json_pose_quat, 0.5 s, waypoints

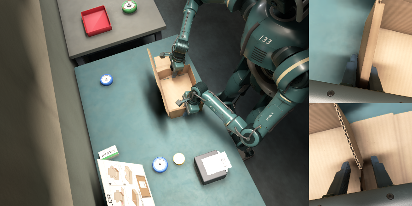R 404 -233 34, 26 -2 -97, -6 -100 0, 39. L 425 22 25, 34 -3 -94, -7 -100 0, 14. Base. Camera 636 627 1290, -6 -49 -87, -95 28 -10
{"right": {"position": [0.404, -0.233, 0.034], "rotation": [0.006, 0.991, -0.028, 0.132], "gripper": 0.039}, "left": {"position": [0.425, 0.022, 0.025], "rotation": [0.008, 0.984, -0.035, 0.175], "gripper": 0.014}, "base": [0.000, 0.000, 0.000]}

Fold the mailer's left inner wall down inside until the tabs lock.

{"right": {"position": [0.403, -0.226, 0.033], "rotation": [0.006, 0.991, -0.028, 0.131], "gripper": 0.017}, "left": {"position": [0.426, 0.024, 0.022], "rotation": [0.005, 0.984, -0.034, 0.177], "gripper": 0.013}}
